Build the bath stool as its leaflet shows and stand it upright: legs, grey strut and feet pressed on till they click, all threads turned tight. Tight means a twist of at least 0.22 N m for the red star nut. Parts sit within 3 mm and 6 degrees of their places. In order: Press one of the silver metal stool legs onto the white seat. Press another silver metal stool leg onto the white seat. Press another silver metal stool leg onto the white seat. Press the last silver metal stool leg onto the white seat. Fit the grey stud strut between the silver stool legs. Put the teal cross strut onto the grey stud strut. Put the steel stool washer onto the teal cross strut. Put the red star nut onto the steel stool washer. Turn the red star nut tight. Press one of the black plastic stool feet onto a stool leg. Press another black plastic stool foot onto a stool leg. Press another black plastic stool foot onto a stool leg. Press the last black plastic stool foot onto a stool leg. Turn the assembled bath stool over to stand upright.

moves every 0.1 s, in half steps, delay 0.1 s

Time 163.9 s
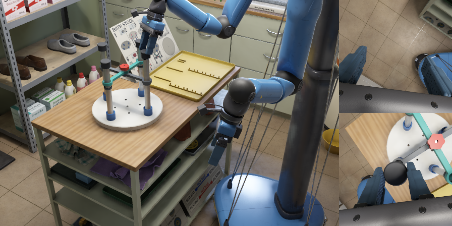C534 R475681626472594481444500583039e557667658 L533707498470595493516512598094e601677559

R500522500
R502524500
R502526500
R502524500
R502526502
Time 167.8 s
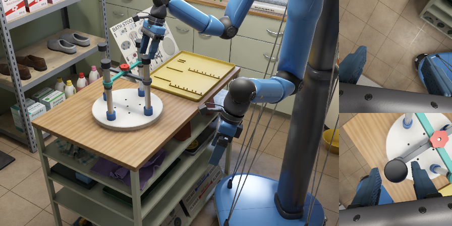C534 R475684627472594481444500583052e558668659 L534707498470595493516512598094e601677559

R505456505
R506472503
hold
hold
R500500500
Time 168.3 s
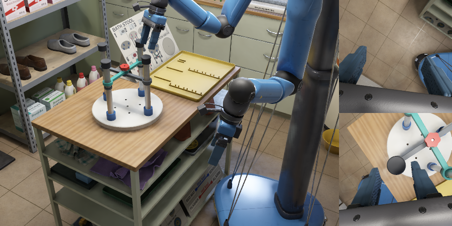C534 R476675628471594481444500583052e555667658 L533707498470595493516512598094e601677559

B500501499
B502505493
B506512482
B510521470
B514530458
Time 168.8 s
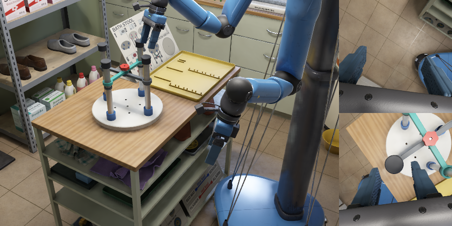C534 R476675630471594481446500584052e555667657 L530707499470595494519512597094e598677557

B518537448
B522542439
B524546432
B525549427
B526551425
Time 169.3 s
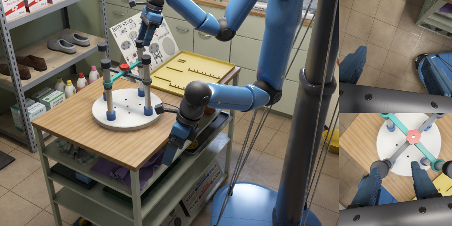C534 R472675637468594488465500594052e555667649 L497707498469595501539512591094e576677542

B527551425
B526549428
B523545433
B521541440
B518535448
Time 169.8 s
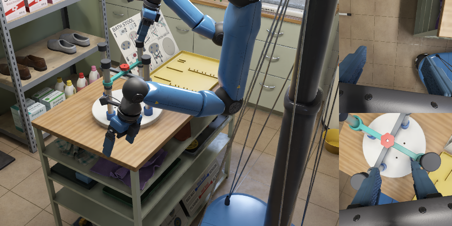C534 R468675650466594497492500600052e552667638 L454708509471595509563512577094e543677529

B514528458
B509520470
B505512483
hold
hold
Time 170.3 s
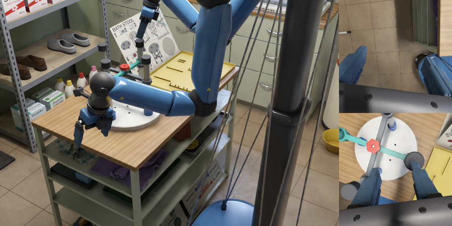C534 R468675657466594502506500600052e549667633 L434708520473595513573512567094e525677527

hold
hold
hold
hold
R495504507495490509497 L499496528506512503460
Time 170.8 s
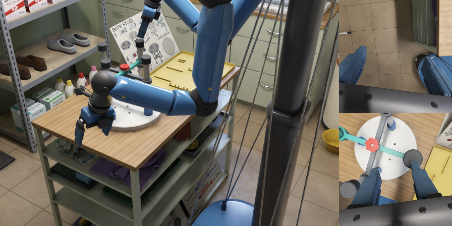C534 R469675657466594502506500600052e550667633 L435707520472595513573512567094e525677527

R496506518490480519500 L500490563511526505460
R497508526487472527500 L501486591517538508460
R498510530484466534500 L501484609523544509500
R500516530479460540500 L499482625530550506460
R502516531476454545500 L498482633534556502473
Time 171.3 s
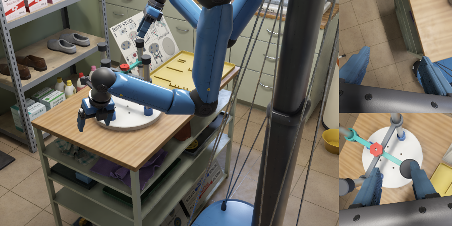C534 R467677662450585484485509598049e556669637 L434705538473591532588509548077e525677527

R505518527474452549500 L498480635538558501500
R507518523473454553500 L498476633545558497500
R509520521473456553500 L499474627549556494500
R511522522474458551500 L497470621551554492500
R511520522476464545500 L494470612554550488500
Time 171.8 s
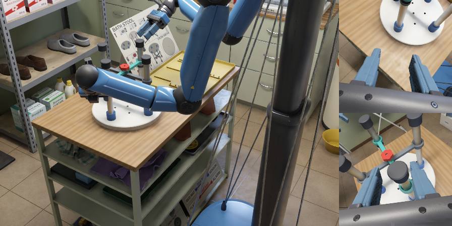C534 R469683669435548441439513578049e562668646 L434699574502571570600500497050e511675529

R508520519479470536500 L491470604554546485500
R504518515485476526500 L491470590548540484500
R503516512487480521500 L489474573544532485500
R505512507490484515500 L488478561538526485500
L490482549530520486500
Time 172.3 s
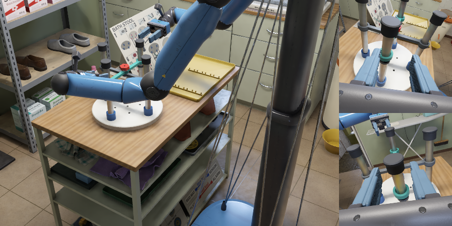C534 R471688674444514418418502557049e553657662 L432692601542530586590498457050e486665536

R502502498 L493484539524516489500
L497490522515508494500
L500496504504502499500
R502498498500500500500
hold
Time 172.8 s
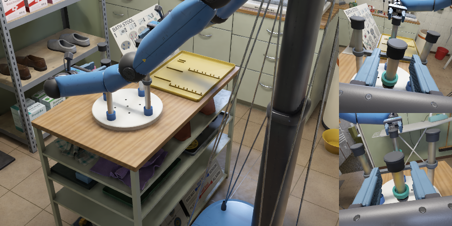C534 R471689674446511416416500554049e550653665 L430689610554510584584500446050e471654543

R500500500 L500500500
hold
L500500502
hold
hold
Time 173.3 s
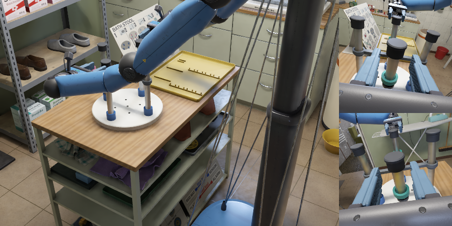C534 R471689674446511416416500554049e550653666 L430689610554510584584500446050e471654543

L502498500
hold
hold
R500502500 L500502500
R500510500e500512500 L500510500e498510500
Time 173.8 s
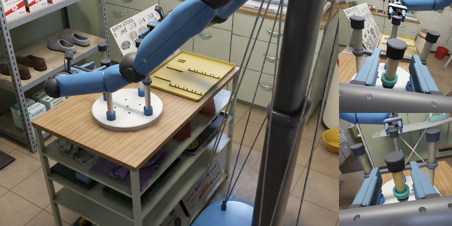C534 R471689674446511416416500554049e550653666 L430689610554510584584500446050e471654543

R500522500e502526498 L500522500e500524500
R500534500e502538498 L500534500e500536500
R500542500e500540502 L500542500e498538500
R500550500e495536505 L500552500e494536501
R500550500e495536505 L500550500e494536501
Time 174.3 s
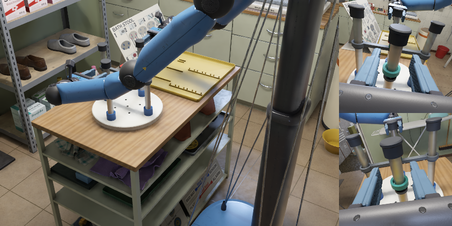C534 R472698674446511416416500554049e550660666 L430698610554510584584500446050e471660543

R500542500e500540502 L500542500e498540500
R500538500e500542500 L500538500e500540500
R502540500e500540500 L500538498e500540500
R502540500e500540500 L500540498e500540500
R500540500e500540500 L500540500e500540500
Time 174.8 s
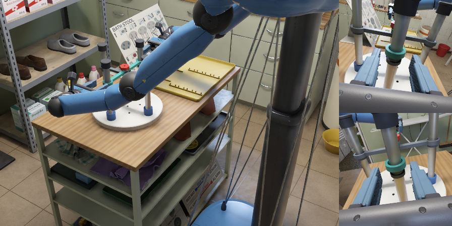C534 R472710674446511416416500554049e549671666 L430710610554510584584500446050e470671543

R500540500e500540500 L500540500e500540500
R500540500e500540500 L500540500e500540500
R500538500e500542498 L500538500e500542500
R500538500e500542498 L500538500e500542500
R500538500e500542498 L502538500e502542500
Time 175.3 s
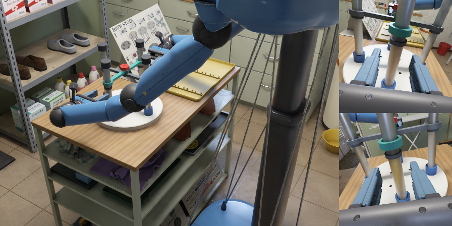C534 R471721674446511416416500554049e549682666 L430721610554510584584500446050e470682543

R500538500e500542498 L502538500e502542500
R500540500e500542498 L500540500e500540500
R502536500e502546496 L500536500e502544498
R500524500e505546493 L500524500e508546497
R500512498e505528495 L500512498e506528499
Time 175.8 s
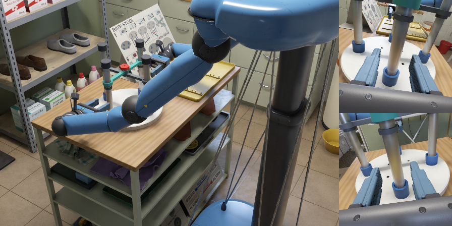C534 R472732674446511416416500554049e550694666 L430732610554510584584500446050e470694543

hold
L502500500
hold
hold
hold
R494502487 L509502511
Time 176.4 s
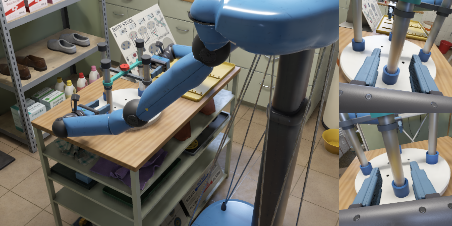C534 R471732674446511416416500554049e550698665 L430732610554510584584500446050e471698543

R485504474 L517502524
R480504465 L524504531500498500500
R476504463 L526504535
R478504463 L524506535
R480504467 L520504531
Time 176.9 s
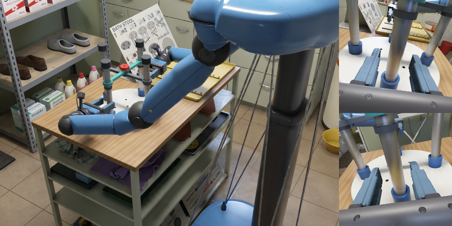C534 R467733667447511416416500554049e550700661 L435733617553510584585500447050e476701545

R487502478500498502500 L515502522
R492502485 L508500513
R497500494500500500500 L503500506
hold
R500500500
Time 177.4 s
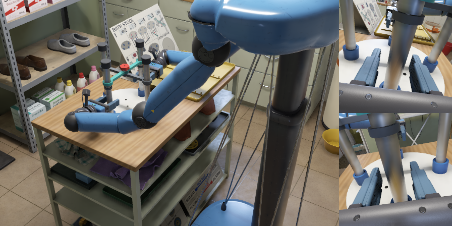C534 R464734662447510416415500553049e548701658 L438734622553510584585500447050e478702547

R500500500500500500460 L500500500500500500460
R500500500500500500460 L500500500500500500460
R500500500500500500460 L500500500500500500460
hold
R502498500500500500460 L502500500500500500460
R502498500500500500469 L502500500500500500467
